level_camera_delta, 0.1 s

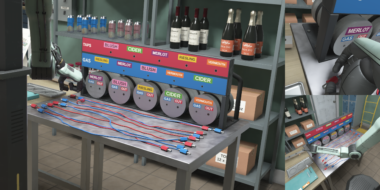R -315 526 1973, -10 95 31, 98 4 21, 13, tips 22 34 129, 23 79 130, 8 52 89, -13 48 79. Base. Camera 558, 2 25 97, 100 -7 0

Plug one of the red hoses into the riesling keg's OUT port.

R502500496500482496499t500499500i500500500m500500500r500500500 B500500500
